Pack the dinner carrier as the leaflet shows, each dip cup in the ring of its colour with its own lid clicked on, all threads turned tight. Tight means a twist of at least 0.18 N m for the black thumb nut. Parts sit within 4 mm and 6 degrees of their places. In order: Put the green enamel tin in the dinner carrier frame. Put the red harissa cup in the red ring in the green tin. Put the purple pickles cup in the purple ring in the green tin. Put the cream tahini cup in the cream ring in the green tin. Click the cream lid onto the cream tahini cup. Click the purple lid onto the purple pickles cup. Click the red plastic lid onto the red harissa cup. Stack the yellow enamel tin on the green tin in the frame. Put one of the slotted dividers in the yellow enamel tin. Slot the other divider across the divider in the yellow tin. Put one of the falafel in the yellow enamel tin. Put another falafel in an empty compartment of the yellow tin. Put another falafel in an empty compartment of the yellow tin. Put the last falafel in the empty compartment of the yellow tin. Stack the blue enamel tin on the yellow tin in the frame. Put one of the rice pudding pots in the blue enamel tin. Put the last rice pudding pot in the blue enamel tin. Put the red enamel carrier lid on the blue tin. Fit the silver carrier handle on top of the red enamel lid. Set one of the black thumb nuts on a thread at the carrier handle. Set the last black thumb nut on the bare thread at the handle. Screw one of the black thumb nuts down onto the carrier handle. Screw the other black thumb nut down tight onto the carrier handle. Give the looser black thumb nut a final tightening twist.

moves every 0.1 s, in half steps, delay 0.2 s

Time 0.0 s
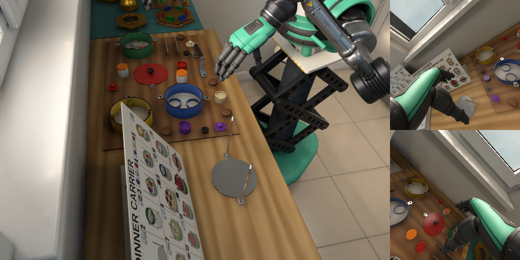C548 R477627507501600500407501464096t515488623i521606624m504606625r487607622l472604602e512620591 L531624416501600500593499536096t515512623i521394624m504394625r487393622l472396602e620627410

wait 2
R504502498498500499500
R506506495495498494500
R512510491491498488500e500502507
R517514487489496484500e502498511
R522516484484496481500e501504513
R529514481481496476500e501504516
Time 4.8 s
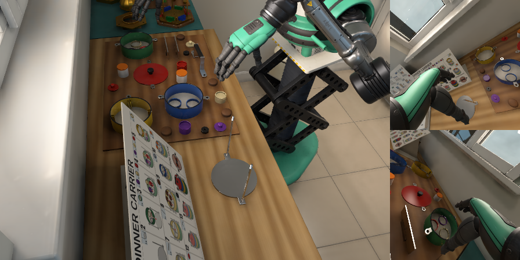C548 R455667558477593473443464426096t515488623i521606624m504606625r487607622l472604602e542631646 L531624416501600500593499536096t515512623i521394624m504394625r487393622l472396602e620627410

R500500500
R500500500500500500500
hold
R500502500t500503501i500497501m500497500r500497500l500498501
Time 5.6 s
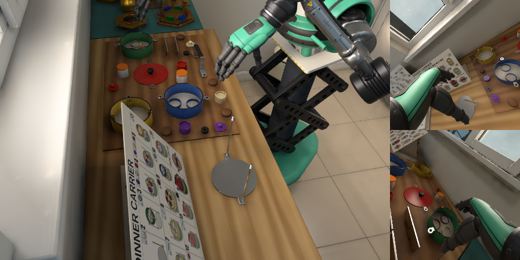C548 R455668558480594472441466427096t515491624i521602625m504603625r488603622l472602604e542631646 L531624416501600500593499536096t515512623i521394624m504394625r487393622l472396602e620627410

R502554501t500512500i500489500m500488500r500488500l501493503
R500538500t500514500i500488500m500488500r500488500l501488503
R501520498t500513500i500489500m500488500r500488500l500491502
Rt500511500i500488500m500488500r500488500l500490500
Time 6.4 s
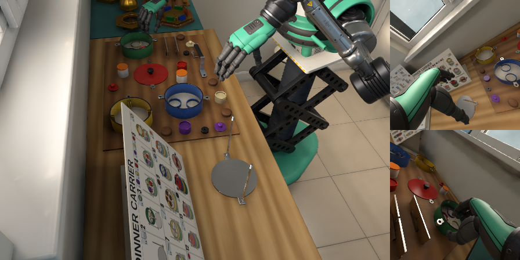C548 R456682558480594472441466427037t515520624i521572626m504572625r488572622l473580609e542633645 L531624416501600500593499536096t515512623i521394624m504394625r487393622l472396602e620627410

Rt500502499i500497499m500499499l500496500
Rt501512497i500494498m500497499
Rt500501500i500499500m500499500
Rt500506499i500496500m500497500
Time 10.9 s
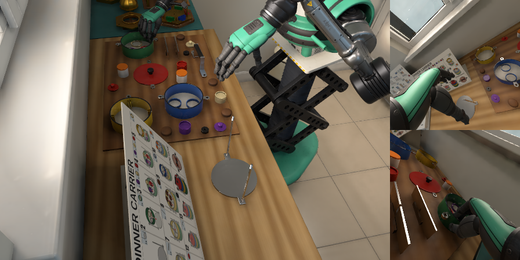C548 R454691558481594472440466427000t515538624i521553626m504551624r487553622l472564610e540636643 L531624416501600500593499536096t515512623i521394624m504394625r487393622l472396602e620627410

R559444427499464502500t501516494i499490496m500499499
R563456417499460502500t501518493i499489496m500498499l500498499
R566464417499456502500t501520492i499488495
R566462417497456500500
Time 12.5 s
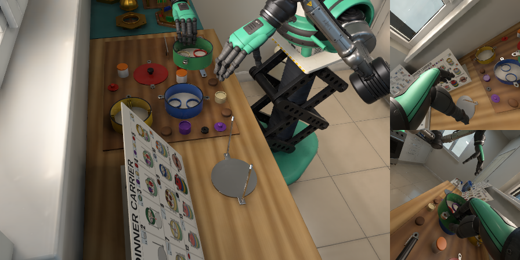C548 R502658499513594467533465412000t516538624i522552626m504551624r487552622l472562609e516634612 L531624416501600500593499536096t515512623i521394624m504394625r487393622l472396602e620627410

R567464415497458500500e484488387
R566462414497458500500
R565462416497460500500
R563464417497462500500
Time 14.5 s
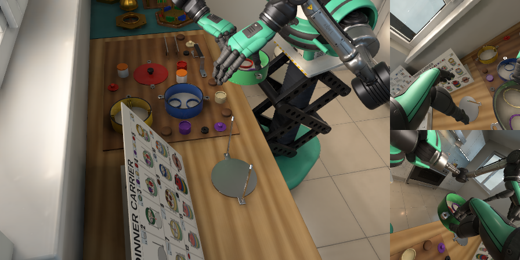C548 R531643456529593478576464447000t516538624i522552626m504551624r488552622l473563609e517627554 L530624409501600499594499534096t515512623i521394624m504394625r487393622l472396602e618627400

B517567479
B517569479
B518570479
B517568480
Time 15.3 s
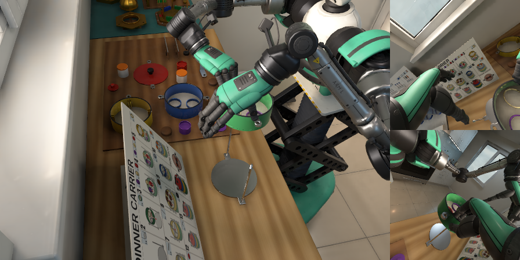C548 R527643412527593476570464439000t516538624i522552626m504551624r488552622l473563609e524627512 L521625365501600500597499524096t515512623i521394624m504394625r487393622l472396602e608627348

B507530491
B505518494
hold
hold
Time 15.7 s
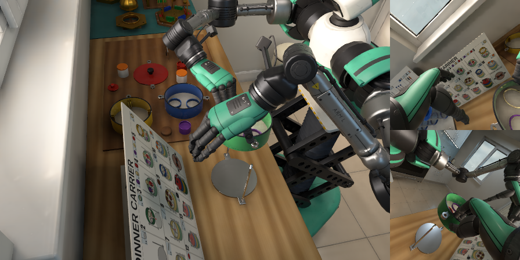C548 R525643397526593475568464436000t516538624i522552626m504551624r488552622l473563609e525627497 L517625351501600500598499520096t515512623i521394624m504394625r487393622l472396602e603627331

hold
Rt499520492m501497498
hold
hold
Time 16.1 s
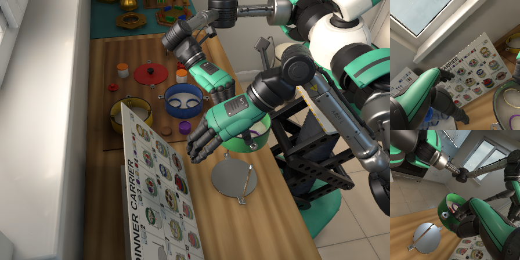C548 R525643397526593475568464436000t516538624i522552626m504551624r488552622l473563609e525627496 L516624351501600499598499520096t515512623i521394624m504394625r487393622l472396602e603627329

hold
hold
R506510499504500501500
R511524496510498500500
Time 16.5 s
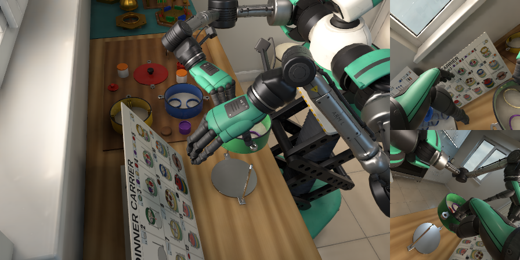C548 R525643396526593475568464436000t516538624i522552626m505551623r488552622l473563609e525627496 L516624350501600500598499520096t515512623i521394624m504394625r487393622l472396602e603627329

R511536496510498500500
R504540498
R499540502
R500536503
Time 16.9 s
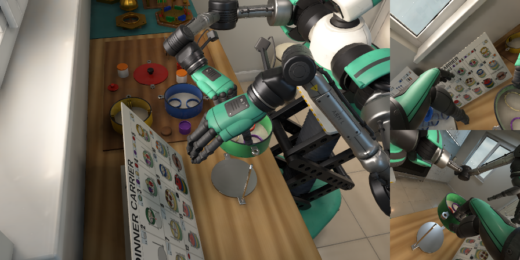C548 R526647396526595480568468435000t516538624i522552626m505551623r488552622l473563609e526628494 L517624351501600500598499520096t515512623i521394624m504394625r487393622l472396602e603627329

R500522503i497487494m500498499r501496498
hold
hold
Rt501520492i500488495
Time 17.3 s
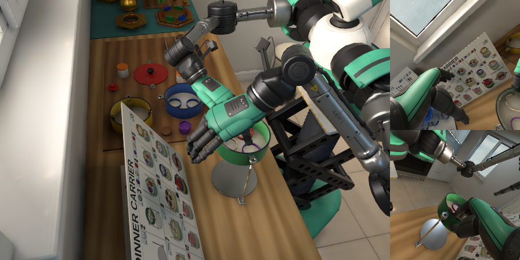C548 R526654396526595480568468434000t516538624i522552626m505551623r488552622l473563609e526632495 L516624351501600499598499520096t515512623i521394624m504394625r487393622l472396602e603627329

hold
hold
hold
R502500501498500499500
R502504504494498498500
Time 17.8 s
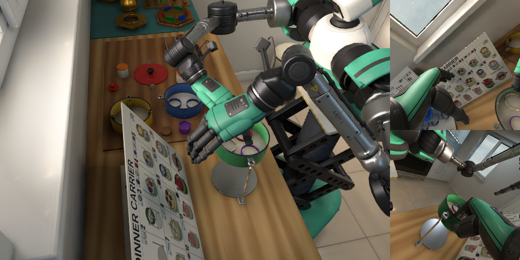C548 R526654396526595480568468434000t515539624i520553626m505551623r488552621l473563609e526632495 L516624351501600500598499520096t515512623i521394624m504394625r487393622l472396602e603627329

R501508506492498497500
R500510503
R502510501e499500504
R502510501
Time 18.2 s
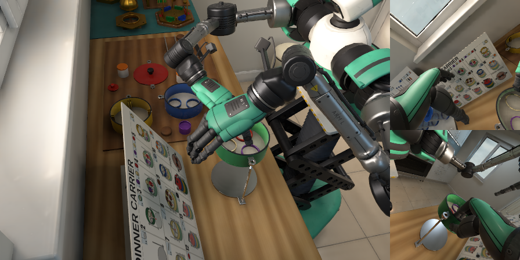C548 R526656397527594478568465436000t515539624i520553626m505551623r488552621l473563609e525633496 L516624351501600500598499520096t515512623i521394624m504394625r487393622l472396602e603627329

R502508501
R502510501
R500506500
hold
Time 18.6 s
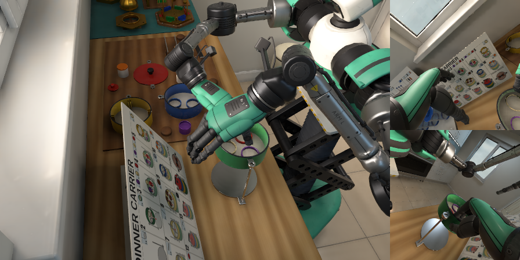C548 R526658397527594478568465436000t515539624i520553626m505551623r488552621l473563609e525634497 L517624351501600500598499520096t515512623i521394624m504394625r487393622l472396602e603627329

R500500500
hold
hold
hold
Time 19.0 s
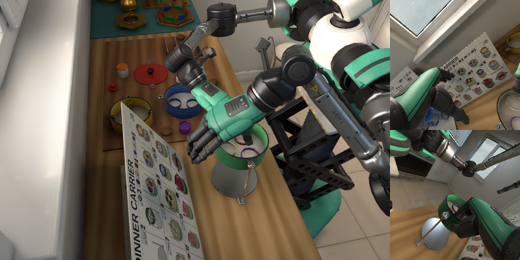C548 R526659397527594478568465436000t515539624i520553626m505551623r488552621l473563609e525634497 L516624351501600500598499520096t515512623i521394624m504394625r487393622l472396602e603627329

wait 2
R502518501
R500542503
R499564502
R499570502t502520493i500488496r500497499
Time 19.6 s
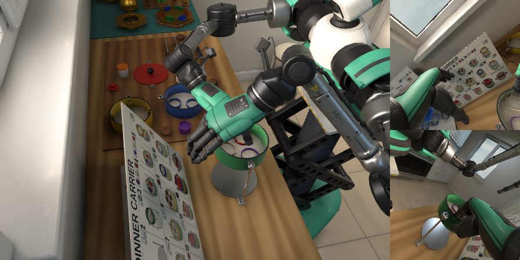C548 R526659397527594478568465436000t515539624i520553626m505551623r488552621l473563609e525635497 L516624351501600500598499520096t515512623i521394624m504394625r487393622l472396602e603627329

R500574500e504530501
R499574502
R500570500
R500570503
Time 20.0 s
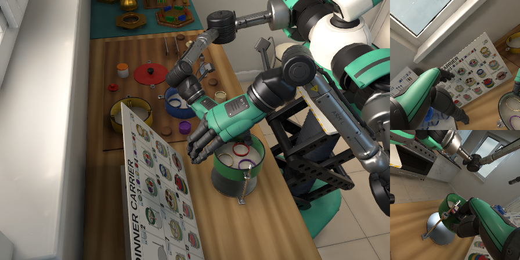C548 R526672397527594477568465436000t515539624i520554626m505551624r488552622l473563609e526642497 L516624351501600500598499520096t515512623i521394624m504394625r487393622l472396602e603627329

R502556501
R499542502
R500526500
R500516500
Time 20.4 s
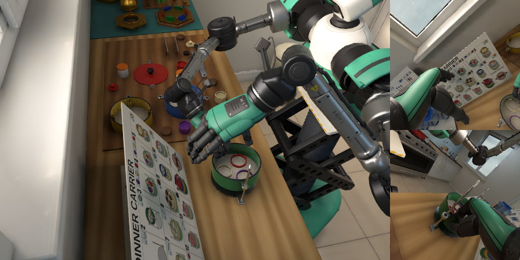C548 R526686397527594477568465436000t515539624i520553626m505551624r488552622l473563609e528648497 L516624351501600500598499520096t515512623i521394624m504394625r487393622l472396602e603627329

R502508501
hold
hold
hold
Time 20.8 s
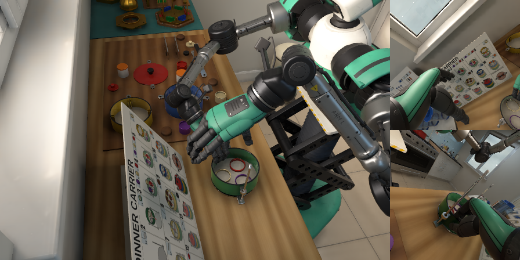C548 R526692397527594477568465436000t515539624i520553626m505551624r488552622l473563609e529650496 L516624351501600500598499520096t515512623i521394624m504394625r487393622l472396602e603627329

R500498500
hold
hold
hold
hold
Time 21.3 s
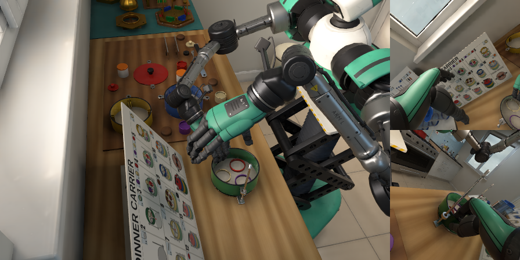C548 R526692397527594477568465436000t515539624i520553626m505551624r488552622l473563609e529650496 L516624351501600500598499520096t515512623i521394624m504394625r487393622l472396602e603627329

hold
R502498501
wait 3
R500500500t501510496i500493497m500499499r500498499
R500500500501500498500t500499500i500499500m500499500r500499500
Ri500501500m500501500r500501500l500501500
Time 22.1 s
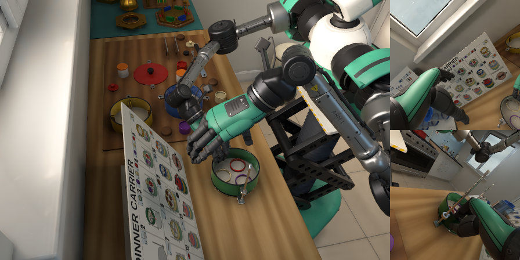C548 R526692397527594477568465436000t515539624i520553626m505551624r488552622l473563609e529651497 L516624351501600500598499520096t515512623i521394624m504394625r487393622l472396602e603627329

R502500501500498500500t500499500i500501500m500502500r500502500l500502500
Rt500499500i500503500m500503500r500503500l500503500
R500496500t500499499i500502499m500504500r500504500l500504500
R499476502500502500500t500494499i500509499m500509501r500510500l500509500e495484506
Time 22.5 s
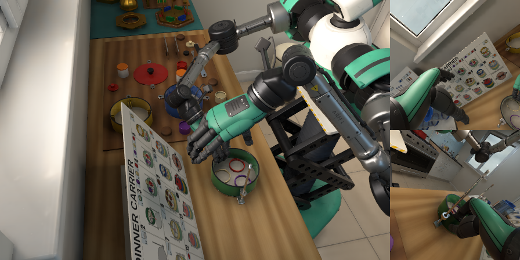C548 R526692397527594478568465436003t515536625i520556627m505552624r488553622l473563609e529650496 L517624351501600500598499520096t515512623i521394624m504394625r487393622l472396602e603627329

R499450502t500492499i501513498m500509501r500510500e490472510
R496420505i501511498m500507501l500505500e487460511
R488406509500502500500t500498500i501504499m500504501l500499500e487458511
R462414524504508501500t500501500i501498500l500497500e489456519
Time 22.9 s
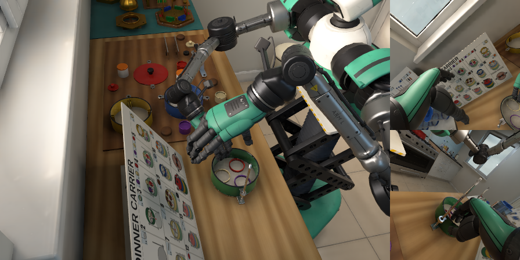C548 R526686397527594478568465436019t515529624i520564626m505562625r488563622l473572609e528648497 L516624351501600499598499520096t515512623i521394624m504394625r487393622l472396602e603627329

R438440544507512500500l500496500e491464523
R418468557509514502500l500496500e494474525
R412486562510516503500t500501500e495478526
R414496566512518504500e495482526
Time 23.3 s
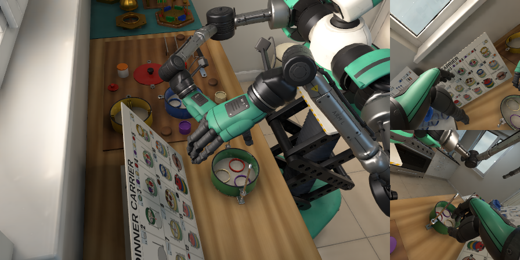C548 R517671403525595480565468431021t515529624i521565625m504564625r488565622l473569609e525640500 L517624351501600500598499520096t515512623i521394624m504394625r487393622l472396602e603627329

R418498571512518504500e497482530
R425496579512520504500e498482540
R436496587515520503500e499484549
R446496594516522502500e502486561
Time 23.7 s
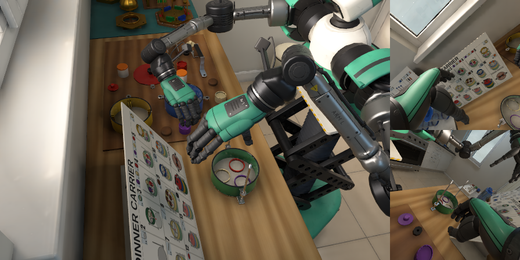C548 R500670416521597484556475421020t515529624i521564625m504564625r488565622l472567609e525636506 L516624351501600500598499520096t515512623i521394624m504394625r487393622l472396602e603627329

R456494594514522501500e504486562
R467496582512520501500e506488556
R478496561509514502500
R489498532
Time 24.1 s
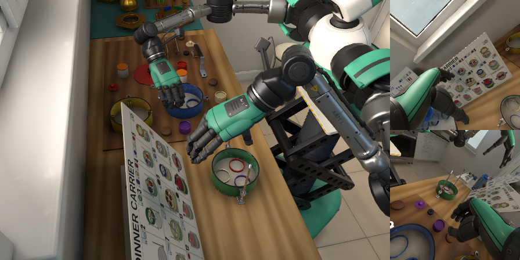C548 R489670435518598490544484412020t515529624i521564625m504564625r488565622l472567609e525633517 L516624351501600500598499520096t515512623i521394624m504394625r487393622l472396602e603627329

R496500512503502500500
hold
hold
hold
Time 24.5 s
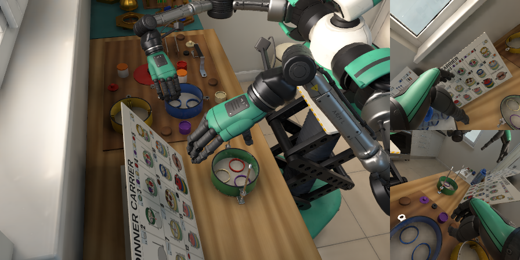C548 R487669441517598493540486409020t515529624i521564625m504564625r488565622l472567609e526632523 L517624351501600500598499520096t515512623i521394624m504394625r487393622l472396602e603627329

Rt500499501i500502501
Rt499490502i501512502m500507501r500496497l500499500
Rt499476502i501527502m500521502r501481484l503487495
Rt500466499i502532499m501529502r502474463l507473478
Rt501468497i502528497m502530500r503481452l507473460
Ri501516497m502524498l503486459
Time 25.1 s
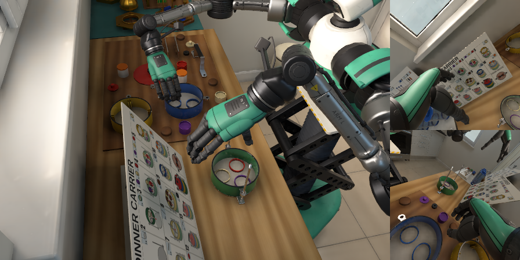C548 R487669441517598493540487409031t515524626i522572627m504568626r488562620l472566609e526632523 L517624351501600499598499520096t515512623i521394624m504394625r487393622l472396602e603627329

Ri501508498l500497475
Rr500502494l500501491
Rr500501496l500501496
R502502511502500501500t500505501i500492501m500495499
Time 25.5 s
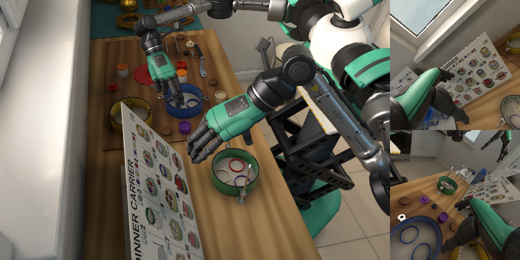C548 R487669441517598493540487409096t515488623i524605625m506605626r490539570l479538564e526632523 L517624351501600499598499520096t515512623i521394624m504394625r487393622l472396602e603627329

R503504532502502501500t500510501i500488501m500489499
R505508561504506501500t500512501i500488501m500489500
R507512585504508501500t500513500i500489500m500487500
R509514599506508499500t500512500i500488500m500487500e529500581
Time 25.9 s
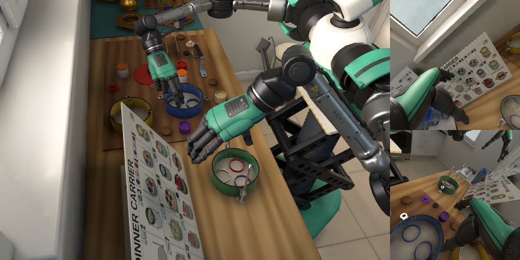C548 R487670443516598494540488409092t515493624i524598626m506601625r490540566l479539560e526632525 L516624351501600500598499520096t515512623i521394624m504394625r487393622l472396602e603627329

R510514604506508499500t500512500i500489500m500488500e532498578
R507514605506508499500t500505500i500499500m500498500e537498574
R508516603506508499500t500511500i499497500m500496500r500501498l500500498e539500568
R510516604506508499500t500502500i500498500m500497500r500501500l501500500
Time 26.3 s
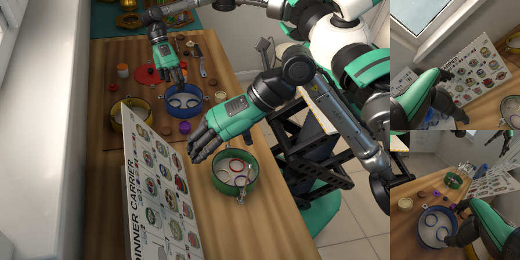C548 R488673462516599496534491406061t515508624i524584626m506585625r490540566l479539560e531632540 L516624351501600500598499520096t515512623i521394624m504394625r487393622l472396602e603627329

R510514604507508500500t500505500i500495500l500500499
R507514605507510500500t500498500i500499500l500500501
R508514603506510499500
R508516603506508499500
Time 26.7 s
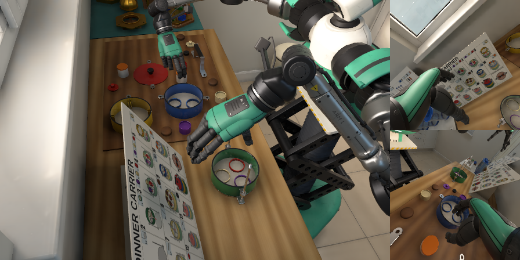C548 R490676483515599499529494404052t515515624i524581626m506581625r491541565l479539559e540633554 L516624351501600500598499520096t515512623i521394624m504394625r487393622l472396602e603627329

R508514603506508499500
R508512590506508499500e533492532
R507510572506506499500
R504506545
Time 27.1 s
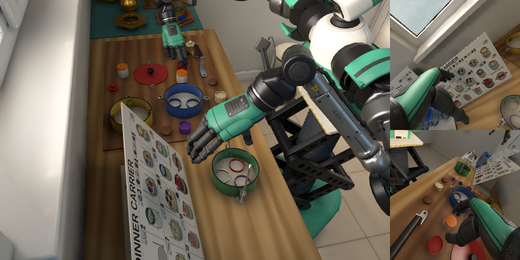C548 R491679501515599501523498403053t515514624i523581626m506581625r491541566l479539560e549633564 L517624351501600500598499520096t515512623i521394624m504394625r487393622l472396602e603627329

R502502521
hold
hold
hold
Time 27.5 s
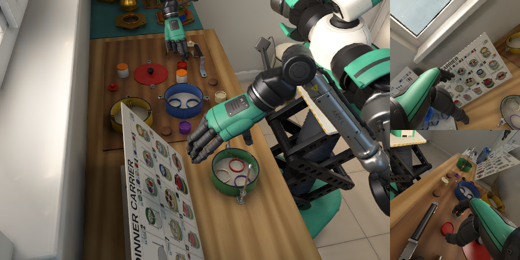C548 R492680514516599503520500402053t515513624i523581626m506581625r491541566l479539560e553632567 L517624351501600500598499520096t515512623i521394624m504394625r487393622l472396602e603627329

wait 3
R493518500
R487536501499502502500
R489550502
R496550502
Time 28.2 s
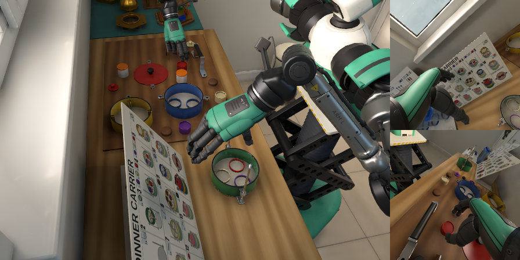C548 R491681514515599503520500402053t515513624i523581626m506581625r491541566l479539560e553632567 L517624351501600499598499520096t515512623i521394624m504394625r487393622l472396602e603627329

R500544500
R503532500
R500518500
hold
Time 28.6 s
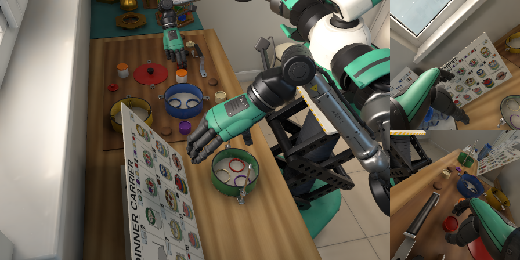C548 R490692515515599503519500402053t515513624i523581626m506581625r491541566l479539560e552635566 L516624351501600499598499520096t515512623i521394624m504394625r487393622l472396602e603627329

R500500500
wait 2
Rt500505500i500495500m500495500
hold
Ri500495500m500495500
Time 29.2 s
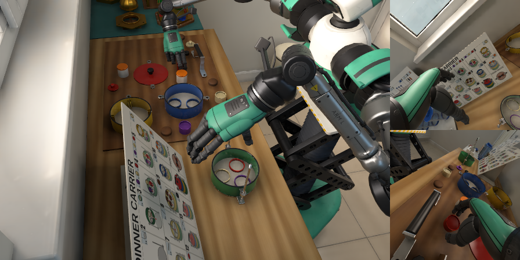C548 R490694515515599503519500402053t515513624i523581626m506581625r491541566l479539560e552636566 L517624351501600499598499520096t515512623i521394624m504394625r487393622l472396602e603627329

Rt500504500i500494500m500495500
Rt500504500i500494500m500495500
Ri500494500m500495500
Rt500499500i500499500m500495500
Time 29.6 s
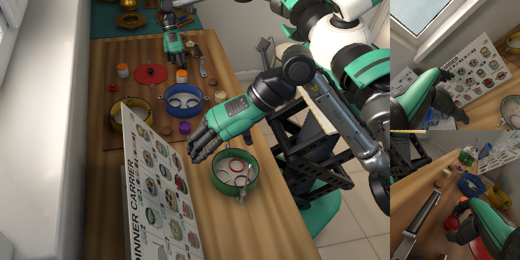C548 R490694515515599503519500402042t516518624i523575626m506575625r491541566l479539560e552636566 L516624351501600499598499520096t515512623i521394624m504394625r487393622l472396602e603627329

Rt500502500i500498500m500499500
Rt500508499i500496499m500499499r500500499l500500499
Rt500513498i500494499m500498499r499500497l501500497
Rt500510498i500496499
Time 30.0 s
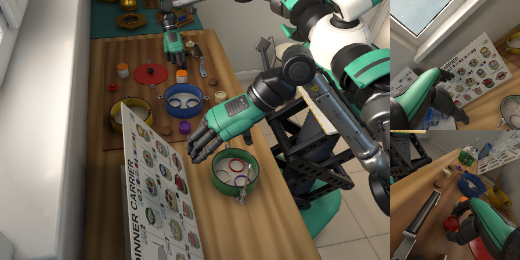C548 R490694515515599503519500402038t515518625i524571626m506571626r491541566l479539560e552636566 L517624351501600499598499520096t515512623i521394624m504394625r487393622l472396602e603627329

Ri499494499m500496499r500500497
Rt501509499m500495499r500500497l501500497
Rt502509499
Rr500500497
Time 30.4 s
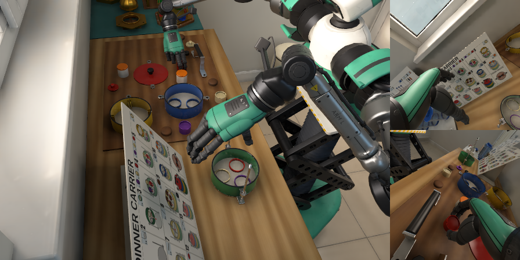C548 R490694515515599503519500402036t515521624i524571626m506572625r490541563l479539557e552636566 L516624351501600499598499520096t515512623i521394624m504394625r487393622l472396602e603627329

R500494500t502511498r500501497l500500498
R500472500l500500498
R502446494500498500500i499494499r500501497l500501498
R512428467500494500500
